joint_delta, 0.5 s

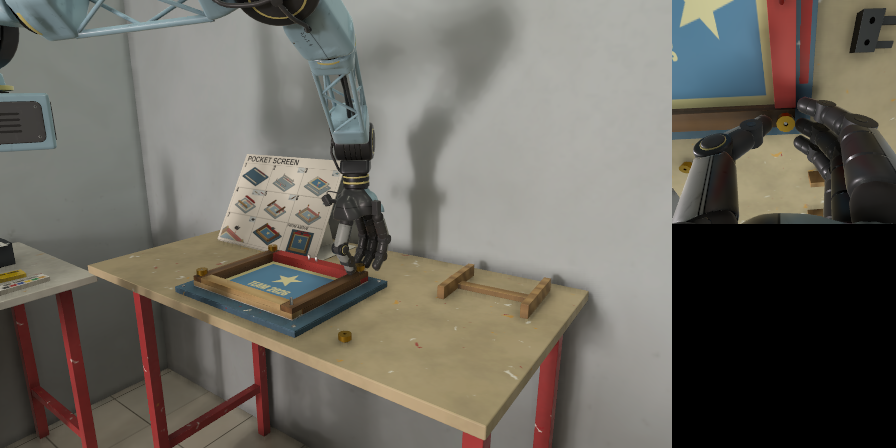R joints 41 81 55 95 96 -53 -146, 748 -39 68, 3 0 -100, 96 27 3, 30, tips 0 -28 176, 30 26 178, 0 26 178, -30 26 178. Torso joints 778. Camera 168 -948 433, 48 84 -25, 86 -50 -2

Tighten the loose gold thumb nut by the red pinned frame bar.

R480480473495530518855491t500508500i500493500m500498499r500493500
